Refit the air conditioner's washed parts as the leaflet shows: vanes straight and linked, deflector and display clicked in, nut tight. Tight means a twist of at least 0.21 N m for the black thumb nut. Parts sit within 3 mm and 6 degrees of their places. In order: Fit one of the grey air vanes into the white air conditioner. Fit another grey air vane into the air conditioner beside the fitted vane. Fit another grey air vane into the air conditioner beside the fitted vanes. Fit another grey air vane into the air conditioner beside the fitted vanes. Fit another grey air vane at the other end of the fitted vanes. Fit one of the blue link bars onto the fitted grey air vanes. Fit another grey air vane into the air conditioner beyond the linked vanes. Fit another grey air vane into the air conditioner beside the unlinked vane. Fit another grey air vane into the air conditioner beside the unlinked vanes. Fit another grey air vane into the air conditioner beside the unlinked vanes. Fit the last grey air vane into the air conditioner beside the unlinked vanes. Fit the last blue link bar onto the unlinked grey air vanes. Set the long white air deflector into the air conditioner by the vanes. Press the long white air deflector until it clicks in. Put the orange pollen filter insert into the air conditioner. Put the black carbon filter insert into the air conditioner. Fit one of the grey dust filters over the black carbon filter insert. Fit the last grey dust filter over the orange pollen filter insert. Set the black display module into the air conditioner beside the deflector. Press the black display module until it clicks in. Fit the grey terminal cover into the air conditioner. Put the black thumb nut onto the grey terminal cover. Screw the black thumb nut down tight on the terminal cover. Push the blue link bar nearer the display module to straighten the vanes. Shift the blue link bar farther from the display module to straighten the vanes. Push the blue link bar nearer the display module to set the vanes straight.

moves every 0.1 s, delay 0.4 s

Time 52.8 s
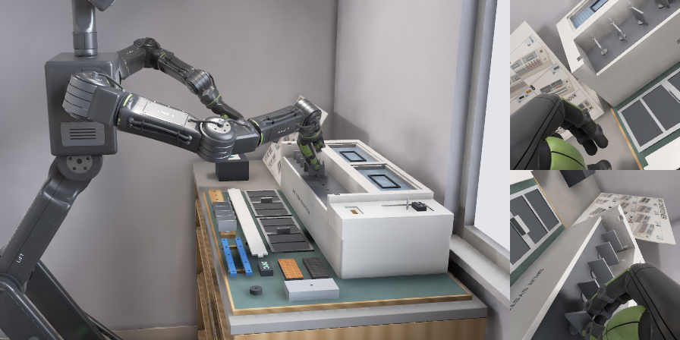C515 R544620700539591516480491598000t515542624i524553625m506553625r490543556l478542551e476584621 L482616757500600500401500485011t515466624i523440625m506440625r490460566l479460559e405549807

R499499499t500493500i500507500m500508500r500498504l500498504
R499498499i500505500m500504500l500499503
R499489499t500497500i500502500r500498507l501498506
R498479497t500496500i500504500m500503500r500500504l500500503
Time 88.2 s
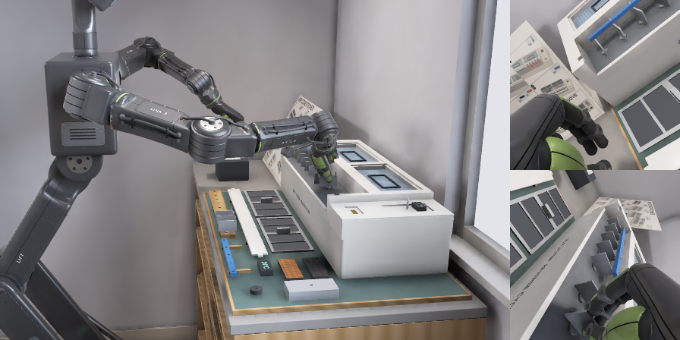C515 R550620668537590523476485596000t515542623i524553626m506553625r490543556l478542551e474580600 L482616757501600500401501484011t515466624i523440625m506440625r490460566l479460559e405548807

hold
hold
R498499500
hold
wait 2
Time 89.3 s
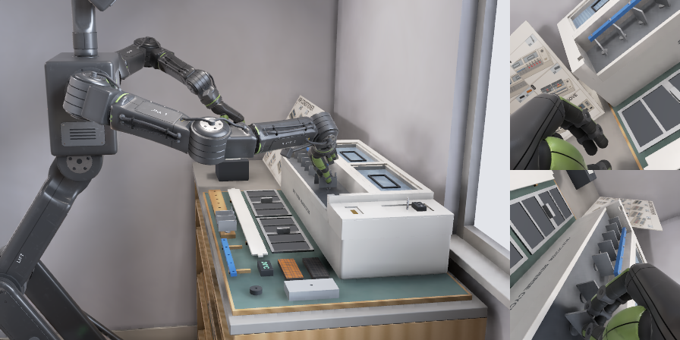C515 R550620668537590523476485596000t515541623i524553626m506553625r490543556l478542551e474580600 L482616757501600500401501484011t515466624i523440625m506440625r490460566l479460559e405548807

R499498499t500494500m500506500r500500504l501498505
R499490499t500496501i500504500r500499504l500499504
R497481499t500498501r500497504l500499503
R485478501r500498504l500499504
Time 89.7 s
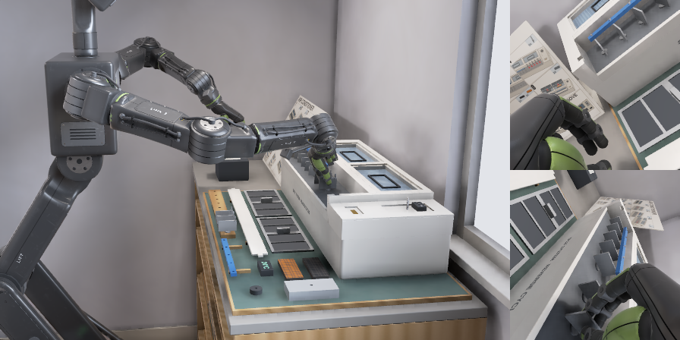C515 R549621668537590523476485596003t515538624i524556626m506556625r490543556l478542551e474579600 L482616757501600500401501484011t515466624i523440625m506440625r490460566l479460559e405548807

R471482503499501500500r500499505l501499504
R458494505l501500504
R451505506499502500500e483503468
R450511507e483501471
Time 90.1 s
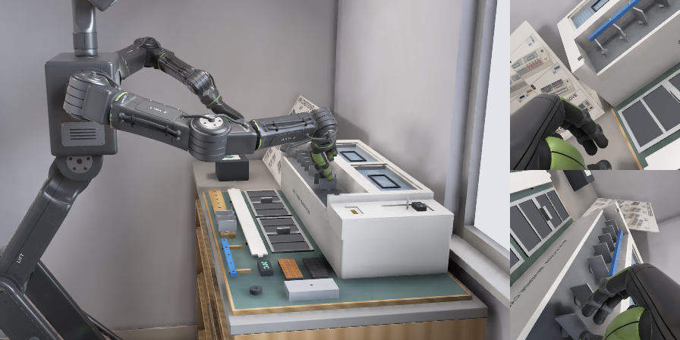C515 R549616668537590523476485596014t515533624i524561626m506561625r490540561l478540555e474578599 L482616757501600500401501484011t515466624i523440625m506440625r490460566l479460559e405548807

R450513508500501500500
R451515507499501500500
R451516507499502501500
R452516507499502501500
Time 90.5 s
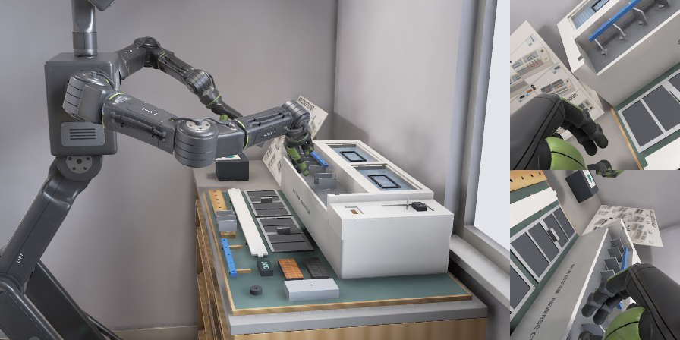C515 R530615670538590521479487597014t515533624i524561626m506561625r490540566l479539560e468578586 L482616757501600500401501484011t515466624i523440625m506440625r490460566l479460559e405548807

R453518506499501500500
R454519506499501500500
R454521507499502500500
R456524506499502500500
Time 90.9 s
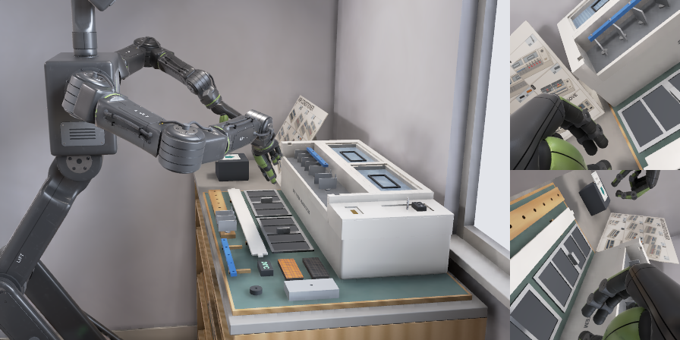C515 R509622673538591518481488598014t515533624i524561626m506561625r490540566l479539560e462579576 L482616757501600500401501484011t515466624i523440625m506440625r490460566l479460559e405548807

R460524505499501500500
R470522504e494514501
R482518503
R492510501
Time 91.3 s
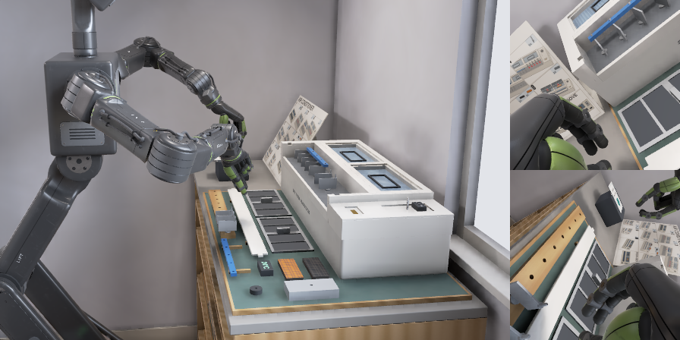C515 R492629675539591516483490598014t515533624i524561626m506561625r490540566l479539560e457583572 L482616757501600500401501484011t515466624i523440625m506440625r490460566l479460559e405548807

R497503499
hold
hold
R500506499500501500500
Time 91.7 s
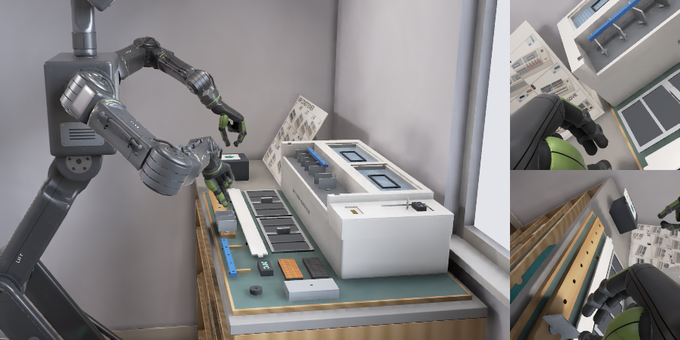C515 R479639677539591515484491598014t515533624i524561626m506561625r490540566l479539560e454590572 L482616757501600500401501484011t515466624i523440625m506440625r490460566l479460559e405548807

R500513499t500505500i500494500m500495500
R500516499
R499515499t500505500i500494500m500495500
R499509499t500504500i499494500m500495500
Rt500504500i500495500m500495500
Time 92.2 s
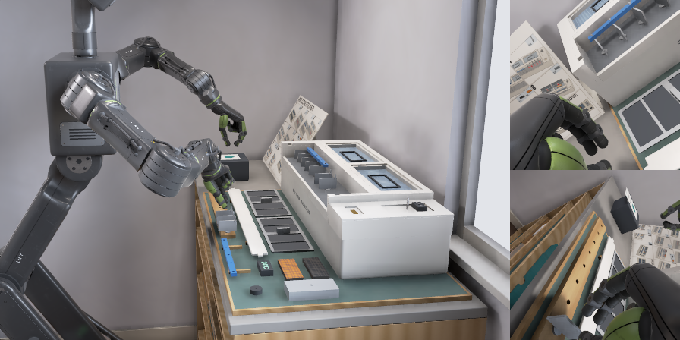C515 R478641677539591514485491598014t515533624i524561626m506561625r490540566l479539560e453591572 L482616757501600500401501484011t515466624i523440625m506440625r490460566l479460559e405548807

Rt500502500m500497500
R499497499t502518493i498490496m499493496r500500499l500500499
R499489499t505534481i495483491m499486490r500500497l500500497
R502478499t507544471i493478487m498480486l501500497
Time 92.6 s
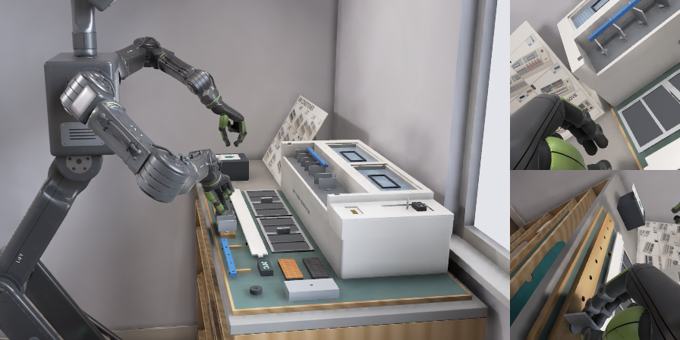C515 R479648677539591514485491598002t515538624i524555626m506555625r490540566l479539560e452594573 L482616757501600500401501484011t515466624i523440625m506440625r490460566l479460559e405548807

R510468496i494477487r500500497
R520461493500499500500t508541473i494474486r500500497l501501498
R531463490501498500500m499480487l500500498
R539469487i493475486r500500497l500500498
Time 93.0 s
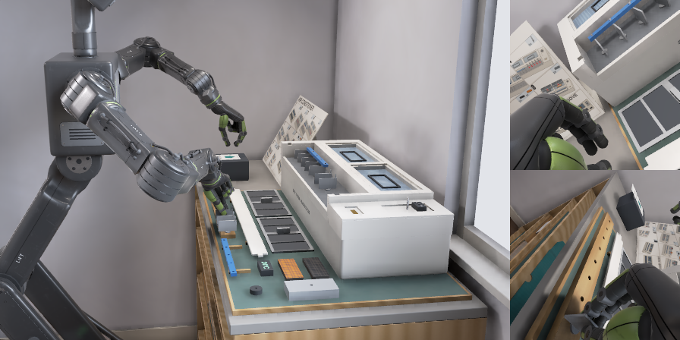C515 R478646677539591514485491598000t515540624i524552626m504553625r490540565l479539559e452593572 L482616757501600500401501484011t515466624i523440625m506440625r490460566l479460559e405548807

R544473486502499500500l500500498
R546476486502498500500t506540474r500501497l500501498
R547479485
R547482485501498500500r500501498l500501498
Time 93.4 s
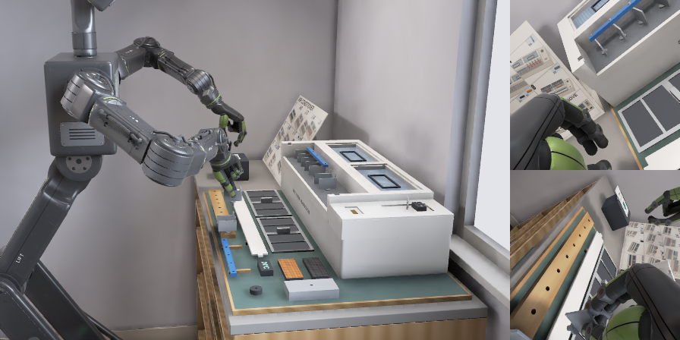C515 R487631674539591515484491598000t516542623i524553626m506553624r490540561l479540555e455583571 L482616757501600500401501484011t515466624i523440625m506440625r490460566l479460559e405548807

R547485484501498500500
R548486484501498500500
R549488484501499500500r500501499l500501499
R549490484501499500500
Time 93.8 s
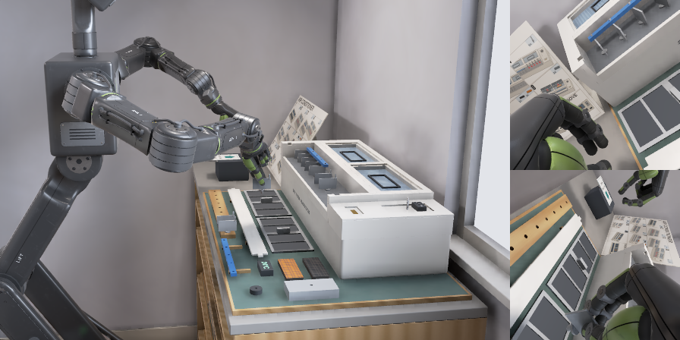C515 R507621668538591518482488598000t515542623i524553626m506553624r490541558l479540553e458577571 L482616757501600500401501484011t515466624i523440625m506440625r490460566l479460559e405548807

R549493484501498500500e520496530
R547497484r499501499e522494535
R536504488500499499500e517497532
R523508492500500499500
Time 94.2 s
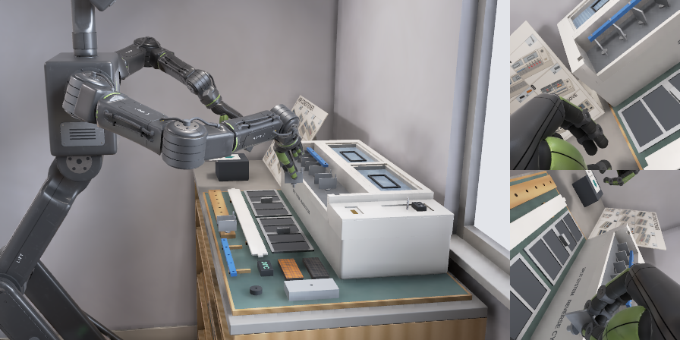C515 R529615662537591521479486597000t515542623i524553626m506553624r490541557l478541551e464577578 L482616757501600500401501484011t515466624i523440625m506440625r490460566l479460559e405548807

R510506495
R502501497
hold
hold
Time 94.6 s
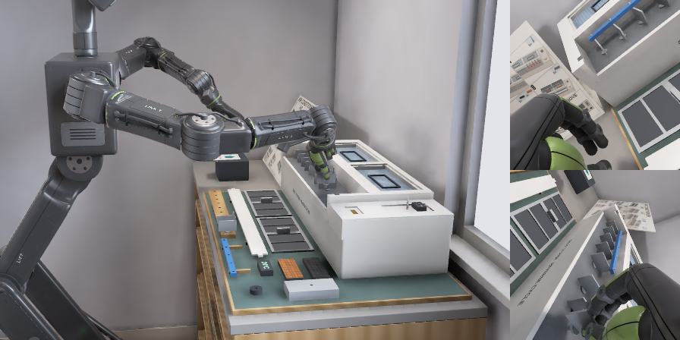C515 R549615657536590524476484596000t515542623i524553626m506553624r490542556l478542551e472576592 L482616757501600500401501484011t515466624i523440625m506440625r490460566l479460559e405548807

R499504499
R500508500499501501500
R500508500
R499506500
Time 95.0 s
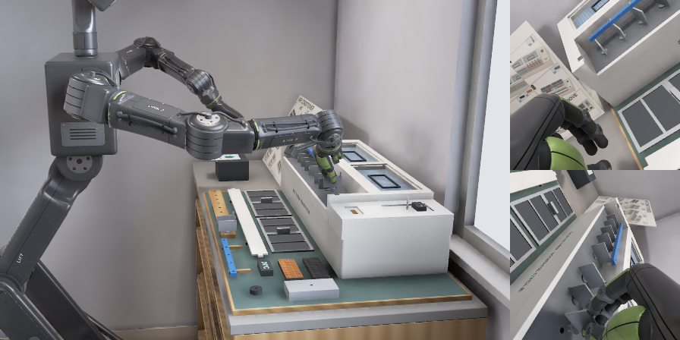C515 R552616656537590523476485596000t515542623i524553626m506553624r490543556l478542551e473576595 L482616757501600500401501484011t515466624i523440625m506440625r490460566l479460559e405548807

hold
R498500499
hold
hold
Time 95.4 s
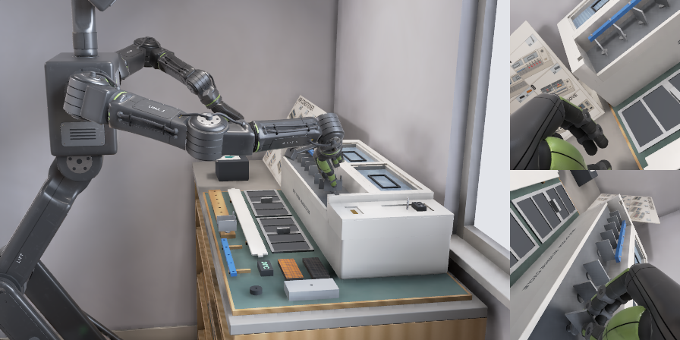C515 R552619655536591522477485596000t515542623i524553626m506553624r490543556l478542551e473577596 L482616757501600500401501484011t515466624i523440625m506440625r490460566l479460559e405548807

R499501500t504532483i494480490m499484491
R499502500t501512495i498493497m500494497
Rt500499500i500501500m500501500
R498500499t500497500i500503500m500503500
